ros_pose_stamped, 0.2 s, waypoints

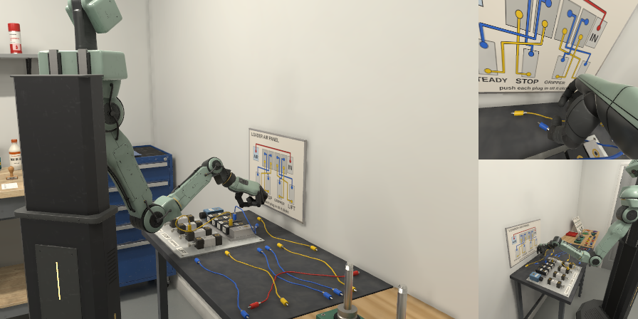R 622 -365 91, 36 -11 -93, 13 -98 17, 13, tips 22 34 129, 23 79 131, 8 53 89, -14 49 79. Base. Camera -1187 -768 651, 95 24 -19, 25 -97 0
pose: {position: {x: 0.6221, y: -0.3652, z: 0.0907}, orientation: {x: 0.978, y: 0.080, z: 0.178, w: 0.073}}
gripper: {position: 0.0126}
thumb: {thumb_x: 0.0225, thumb_y: 0.0341, thumb_z: 0.1287}
index: {index_x: 0.0235, index_y: 0.0789, index_z: 0.1307}
middle: {middle_x: 0.0081, middle_y: 0.0527, middle_z: 0.0891}
ring: {ring_x: -0.0136, ring_y: 0.0485, ring_z: 0.0792}
base: {forward: 0.0000, left: 0.0000, turn_left: 0.000}

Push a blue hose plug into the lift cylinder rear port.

pose: {position: {x: 0.6261, y: -0.3724, z: 0.0510}, orientation: {x: 0.972, y: 0.018, z: 0.236, w: 0.017}}
gripper: {position: 0.0130}
thumb: {thumb_x: 0.0225, thumb_y: 0.0342, thumb_z: 0.1287}
index: {index_x: 0.0231, index_y: 0.0791, index_z: 0.1300}
middle: {middle_x: 0.0081, middle_y: 0.0529, middle_z: 0.0884}
ring: {ring_x: -0.0136, ring_y: 0.0485, ring_z: 0.0793}
base: {forward: 0.0001, left: 0.0000, turn_left: 0.000}
